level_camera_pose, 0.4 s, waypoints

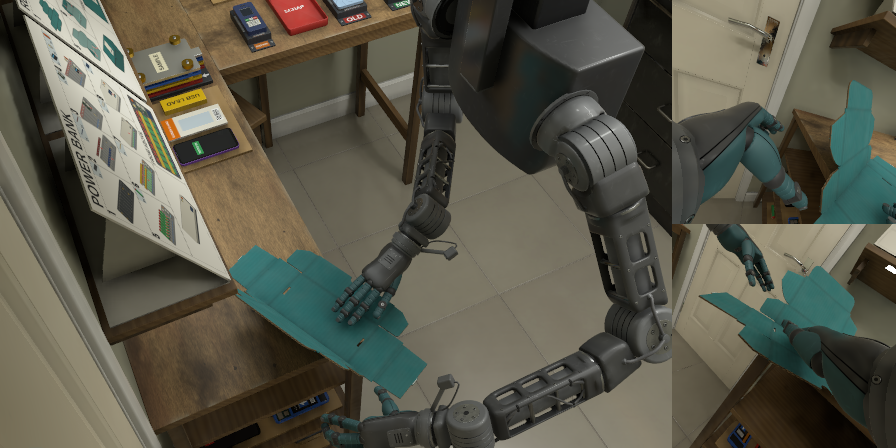R 81 1333 791, -27 93 -26, -66 -37 -66, 23, tips 55 104 74, 26 137 104, 5 147 109, -17 140 102. L 34 1255 538, -53 55 65, 82 12 56, 96, tips 15 13 122, 20 -102 125, 4 -106 125, -12 -108 121. Base. Camera 2110, 0 80 60, 100 0 0
R520833448473593474434463434023t500500500i500500500m500500500r500500500 L509814385447555565582512556096t500500500i500500500m500500500r500500500 B500500500

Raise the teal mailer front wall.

R537838461458587472429450451029i500505494m499506493r499504496 L526810393469578555595525518096t500501500i500496498
